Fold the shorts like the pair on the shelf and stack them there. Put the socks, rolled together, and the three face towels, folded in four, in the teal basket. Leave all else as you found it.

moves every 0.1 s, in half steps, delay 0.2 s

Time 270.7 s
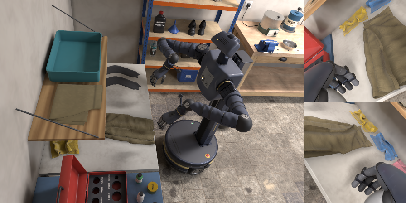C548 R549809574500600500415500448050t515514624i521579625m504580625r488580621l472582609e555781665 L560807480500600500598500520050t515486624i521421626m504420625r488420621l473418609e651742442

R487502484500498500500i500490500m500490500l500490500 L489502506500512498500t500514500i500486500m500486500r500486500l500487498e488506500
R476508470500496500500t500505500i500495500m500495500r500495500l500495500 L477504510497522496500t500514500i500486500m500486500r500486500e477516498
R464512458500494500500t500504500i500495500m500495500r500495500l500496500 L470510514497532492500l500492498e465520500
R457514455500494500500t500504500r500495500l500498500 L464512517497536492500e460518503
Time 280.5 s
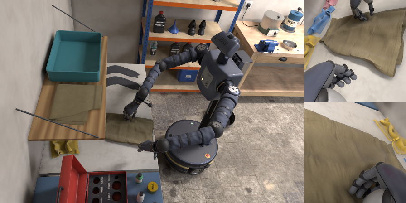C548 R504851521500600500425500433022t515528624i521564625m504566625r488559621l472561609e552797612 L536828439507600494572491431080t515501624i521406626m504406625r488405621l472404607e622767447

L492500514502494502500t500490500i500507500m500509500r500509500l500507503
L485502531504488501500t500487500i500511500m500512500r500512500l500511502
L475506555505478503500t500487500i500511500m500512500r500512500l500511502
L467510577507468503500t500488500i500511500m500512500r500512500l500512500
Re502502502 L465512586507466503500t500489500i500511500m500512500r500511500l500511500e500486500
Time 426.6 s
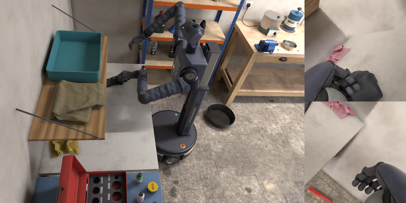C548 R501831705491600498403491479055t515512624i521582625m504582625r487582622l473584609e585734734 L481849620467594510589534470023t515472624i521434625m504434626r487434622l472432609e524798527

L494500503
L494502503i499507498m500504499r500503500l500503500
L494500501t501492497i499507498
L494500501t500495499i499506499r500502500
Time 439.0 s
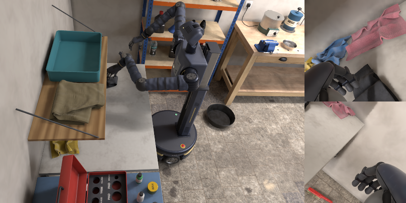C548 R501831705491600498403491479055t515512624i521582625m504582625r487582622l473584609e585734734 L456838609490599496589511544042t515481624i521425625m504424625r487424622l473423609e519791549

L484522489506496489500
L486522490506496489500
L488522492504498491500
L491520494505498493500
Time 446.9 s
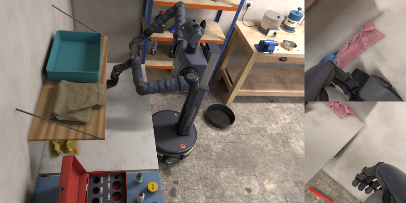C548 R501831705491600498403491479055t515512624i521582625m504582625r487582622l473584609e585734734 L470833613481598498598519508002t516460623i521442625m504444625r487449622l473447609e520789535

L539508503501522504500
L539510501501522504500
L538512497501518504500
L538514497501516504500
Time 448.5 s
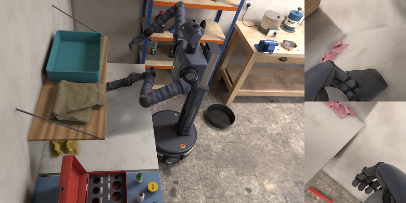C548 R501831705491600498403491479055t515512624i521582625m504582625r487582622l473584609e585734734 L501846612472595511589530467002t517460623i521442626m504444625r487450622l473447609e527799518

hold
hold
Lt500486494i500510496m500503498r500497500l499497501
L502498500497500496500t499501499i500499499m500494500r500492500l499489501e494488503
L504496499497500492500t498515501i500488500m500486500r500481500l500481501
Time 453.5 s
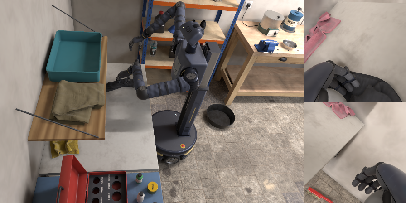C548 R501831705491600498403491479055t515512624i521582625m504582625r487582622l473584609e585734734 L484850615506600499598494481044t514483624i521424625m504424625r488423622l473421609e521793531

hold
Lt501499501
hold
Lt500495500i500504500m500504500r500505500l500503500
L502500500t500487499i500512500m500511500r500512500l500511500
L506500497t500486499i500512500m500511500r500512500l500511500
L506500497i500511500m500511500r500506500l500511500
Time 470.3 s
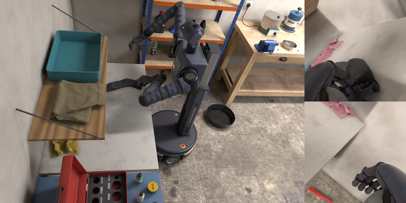C548 R501831705491600498403491479055t515512624i521582625m504582625r487582622l473584609e585734734 L521849611472596510590529467003t516457620i521441624m504438624r487438622l472436610e526800523

L494500503t500496499i500504499m500502500r500503500
Lt499500500i500503499r500502500l500503500
L498500500t499503501i500502500m500501500r500502500
Lt499505502i500501501
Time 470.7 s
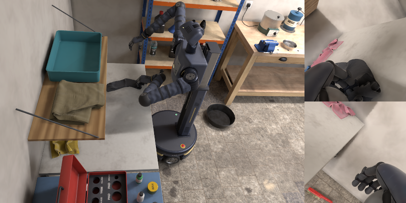C548 R501831705491600498403491479055t515512624i521582625m504582625r487582622l473584609e585734734 L520849611472596510590529467002t517457620i521440624m504439624r487441622l472439610e526800523

Lt499505502i500499501m500500501
Lt499505502r500501500l501501500
Lr500502500
Ll500502500
hold
Lt500501500
L498500500t501496499i500502500m500501500
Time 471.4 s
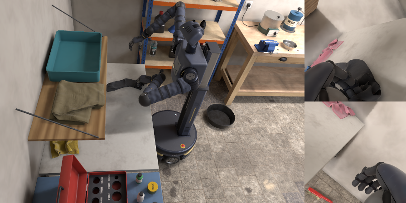C548 R501831705491600498403491479055t515512624i521582625m504582625r487582622l473584609e585734734 L519849611472596510590529467009t515464623i521440625m504440625r487444622l472442610e526800523

L496500501t501488496i500506498m500503499
L496498501t502481493i499510497m500505498
Lt502483494m500505498r500501500
hold
Li500509497m500505498l500501500
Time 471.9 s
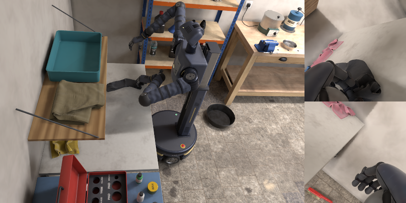C548 R501831705491600498403491479055t515512624i521582625m504582625r487582622l473584609e585734734 L519849612472596510590529467001t516459622i521443624m504441624r487444622l472443610e526800523

Lt502485494i500510497r500501500l500502500
Li500511496m500506498
Lr500502500
Lt502484493
hold
Li499511496
Ll501501500
L500498500
L498494500499498496500
L496484503496498491500
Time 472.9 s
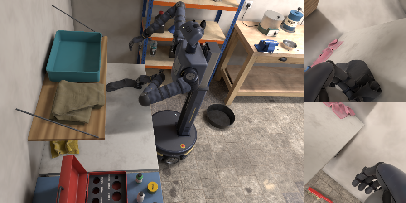C548 R501831705491600498403491479055t515512624i521582625m504582625r487582622l473584609e585734734 L519849612472596510590529467000t516458622i520442625m503443624r487447622l473445610e526800523

L494474503494498487500
L494470501493498483500m501505498
L492472501493498481500
L489474504494498479500e491470504
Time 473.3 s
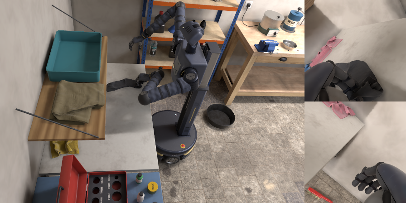C548 R501831705491600498403491479055t515512624i521582625m504582625r487582622l473584609e585734734 L518844612481598506592520467000t516458622i520442625m504443624r487447622l473445610e524796524

L485476505494498477500
L481476506492498477500
L477478508492500477500
L475484509491500475500
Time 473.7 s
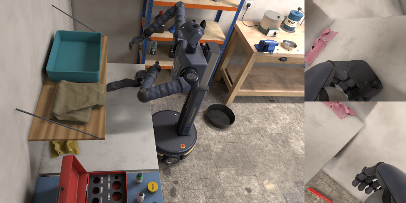C548 R501831705491600498403491479055t515512624i521582625m504582625r487582622l473584609e585734734 L516839613498600501595503468000t516458622i520442625m504443624r487447622l473445610e522790525

L475490507491498475500
L473496507491498475500
L473500509491498475500
L473504509494496477500
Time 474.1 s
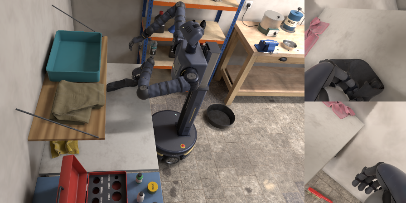C548 R501831705491600498403491479055t515512624i521582625m504582625r487582622l473584609e585734734 L511837614516599494594483469000t516458622i520442625m504443624r487447622l473445610e521787528

L471506507494496477500i500511496
L471510507494496477500
L475512507494496477500
L477514506494496479500m500505498
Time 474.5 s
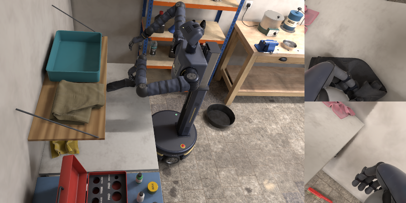C548 R501831705491600498403491479055t515512624i521582625m504582625r487582622l473584609e585734734 L505838616536593490589463474000t516458622i521443625m504444624r487447622l473445610e520787533

L479518506492496479500
L480524504492498479500
L482528503494498481500i499511496
L486526502497496484500r500501500
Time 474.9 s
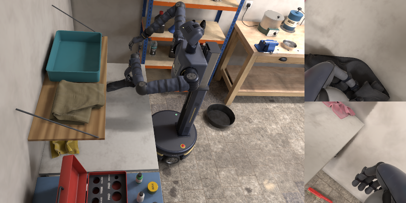C548 R501831705491600498403491479055t515512624i521582625m504582625r487582622l473584609e585734734 L501842617549586486583449478000t516458622i521443625m504444624r487447622l473445610e519789539

L492518503498496490500
L496510501499498494500e498498511
hold
hold
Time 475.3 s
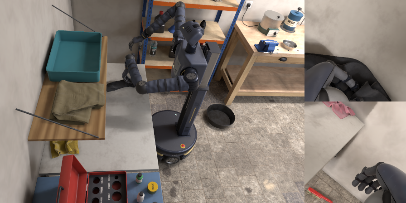C548 R501831705491600498403491479055t515512624i521582625m504582625r487582622l473584609e585734734 L500846617557581486579441480000t516458622i520443625m504444624r487448622l473445610e519791543

hold
hold
L500498500500500502500t501487495i500509497m500502499r500498500l499498500
L500498500501502504500t500500499i500499499m500495500r500491500l499491500
L500496500501502508500t499514501i501490500m500488501r500485500l499486500
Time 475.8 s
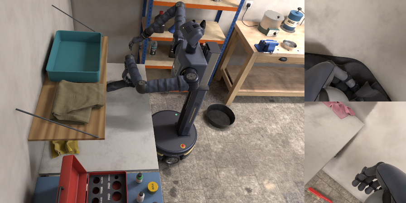C548 R501831705491600498403491479055t515512624i521582625m504582625r487582622l473584609e585734733 L499846617557581486579442480000t516458623i520443625m504444624r487448622l473445610e519790543

L498496500502500512500t499518502i500487501m500487501l500486500
L496494501503500516500t499519502i500488501m500490501r500491500
L496496501505500515500t500509501i500494500r500494500l501494500
L494496501505500517500i500499500
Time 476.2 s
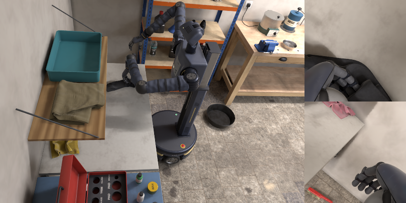C548 R501831705491600498403491479055t515512624i521582625m504582625r487582622l473584609e585734733 L499845618550586487583449479028t515474624i521431625m504431625r487433622l472430610e519790541

L490496502503500518500
L487496504505500517500
L483498505506500519500
L482498503506500521500
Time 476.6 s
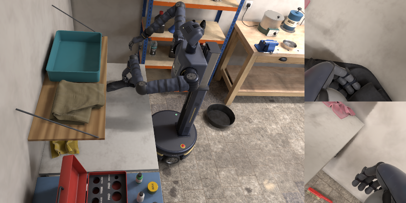C548 R501831705491600498403491479055t515512624i521582625m504582625r487582622l473584609e585734733 L496844618538592490589460477032t515477624i521430625m504429625r487429622l473427610e519789538

L486496502506500521500
L492494501506500521500
L498490500506500521500
L500482500506500521500
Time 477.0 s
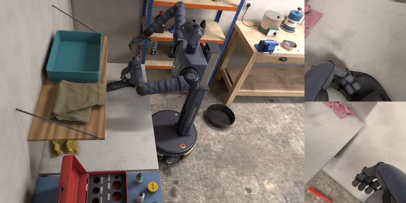C548 R501831705491600498403491479055t515512624i521582625m504582625r487582622l473584609e585734733 L493844619523597494594476476032t515477624i521430625m504429625r487429622l473427610e519789536

L502474500506500521500
L502472500506500521500
L504474499506500521500e500484488
L506480497504500522500
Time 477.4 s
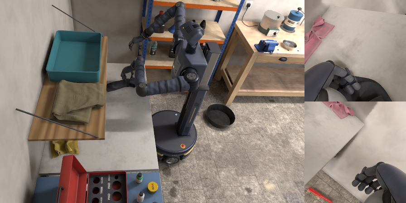C548 R501831705491600498403491479055t515512624i521582625m504582625r487582622l473584609e585734733 L492839619507600498597492475032t515477624i521430625m504429625r487429622l473427610e520787533

L511484496504500522500
L523488494506498519500
L535492492506496519500
L547496488504494522500
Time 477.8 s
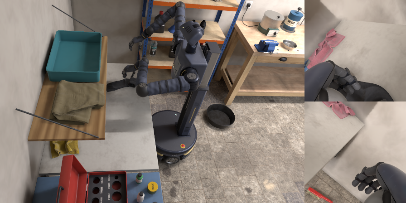C548 R501831705491600498403491479055t515512624i521582625m504582625r487582622l473584609e585734734 L494835619492600502597509476032t515477624i521430625m504429625r487429622l473427610e520786530

L552496486504494520500
L543498488504496513500
L527500493504498509500e500502502
hold
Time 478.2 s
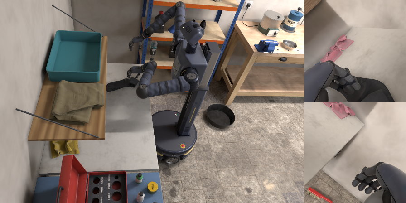C548 R501831705491600498403491479055t515512624i521582625m504582625r487582622l473584609e585734734 L503834616478597505595523480032t515477624i521430625m504429625r487429622l473427610e521789529

hold
L500500500
hold
L502500500t500504500i500496500m500496500r500496500l500496500
L504504499500500502500t500507500i500493500m500493500r500493500l500493500
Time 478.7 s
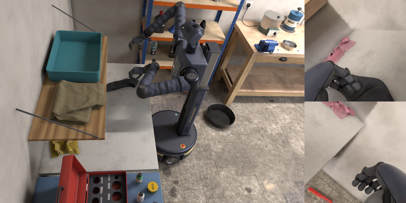C548 R501831705491600498403491479055t515512624i521582625m504582625r487582622l473584609e585734734 L505834616476597505595525480032t515477624i521430625m504429625r487429622l473427610e521788530

L510510498501504504500t500506500
L517518495501508508500
L521524494502510510500
L519528494502508510500
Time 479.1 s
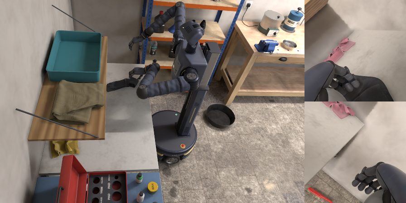C548 R501831705491600498403491479055t515512624i521582625m504582625r487582622l473584609e585734734 L507836616473596507593528478045t515483624i521423625m504423625r487423622l473420610e521790529

L515528495501506508500
L509526496501504506500
L504522497
L500522500e500506502
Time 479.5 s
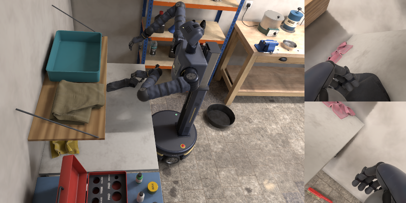C548 R501831705491600498403491479055t515512624i521582625m504582625r487582622l473584609e585734734 L510842615467594509590534474045t515483624i521423625m504422625r487422622l473420610e522794527

L498522500
L498520500
L496518501
L496514501
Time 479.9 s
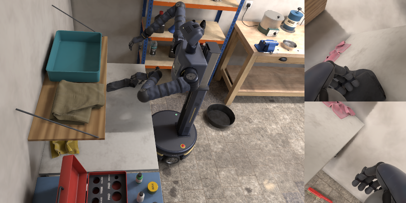C548 R501831705491600498403491479055t515512624i521582625m504582625r487582622l473584609e585734733 L510847615467594509590534474046t515483624i521423625m504422625r487422622l473420610e523796528

L498510500
hold
hold
hold
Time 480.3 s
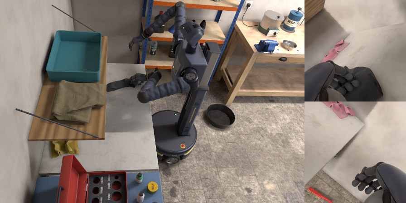C548 R501831705491600498403491479055t515512624i521582625m504582625r487582622l473584609e585734733 L509849615467594509590534474046t515483624i521423625m504422625r487422622l473420610e523797528

hold
hold
L498502500
hold
L498504500
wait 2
Lt501494500i500505500m500505500r500506500l500503500
L496504501t501487500i500512500m500512500r500513500l500510500
L494502501i500512500m500512500
L494498501t500497500i500502500m500501500r500505499
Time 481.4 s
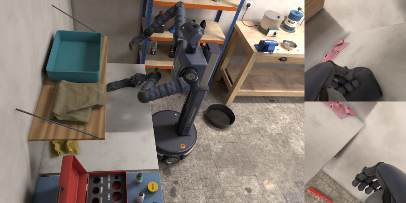C548 R501831705491600498403491479055t515512624i521582625m504582625r487582622l473584609e585734733 L508849615468594509590534474036t515478624i521428626m504427626r487428622l473424610e523797528

L494498501t501488497i500506498m500503498r500504499l500507499
L494500501t501480494i500510497m501506498r500504500l500507500
L494502501t502478493i500513497
L494502501t501486495i500508498
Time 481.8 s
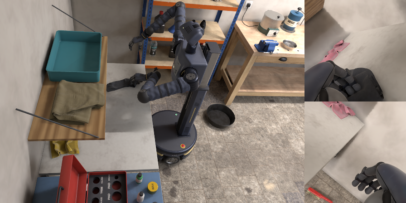C548 R501831705491600498403491479055t515512624i521582625m504582625r487582622l473584609e585734733 L507849615467594509590534474014t516464622i521437624m504434624r487436621l472434609e523797528

L494502501i499508498m500504499r500503500l500502500
L494502501t500494498i499506498m500503499l500502500
L494504501t500497500i500505499m500502500r500503500
L494504501t500500501i500503499l500502500
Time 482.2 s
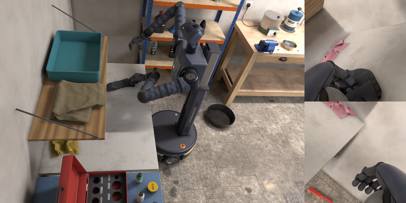C548 R501831705491600498403491479055t515512624i521582625m504582625r487582622l473584609e585734733 L506849616467594509590534474007t516460621i521439624m504437624r487439622l472437610e523797528

Lt500502501i500502500m500501500r500502500
L500500500t500502501m500501500l500502500
Lt499503501i500501501
Lt499503501m500500501r500501500
Lr500502500
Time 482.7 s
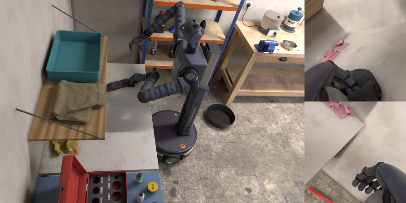C548 R501831705491600498403491479055t515512624i521582625m504582625r487582622l473584609e585734733 L505850616467594509590534474010t516464623i521439625m504438625r487442622l472440610e523797528

Ll500501500
Lm500501500
Ll500501500
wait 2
L496500501t500499500i500501500
L494500501t501492498i500504499m500503499
Lt502484495i500508497m500505498r500501500l500501500
Lt502479492i500511496m500506498
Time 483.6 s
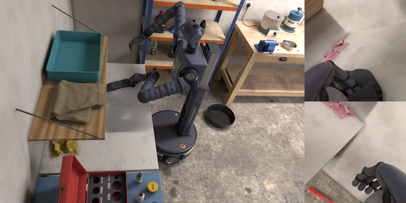C548 R501831705491600498403491479055t515512624i521582625m504582625r487582622l473584609e585734733 L505850616467594509590534474010t515465624i521441625m504439625r487443622l472442610e523797528

Lr500502500
hold
Li499511496m500506498l500501500
Lt502482493
hold
Lt502481493r500502499
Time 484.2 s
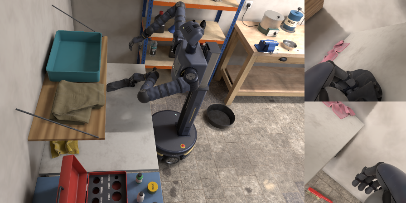C548 R501831705491600498403491479055t515512624i521582625m504582625r487582622l473584609e585734733 L505850616467594509590534474005t516461623i521441625m504441625r487444622l472443610e523797528

L500500500i499512496l500501500
L500496500500500498500
L498488500499498494500t502481492m500506498
L496478501496494491500
L494470503496492487500m500507497
L494466503497492482500i499513495r501502500e492474510
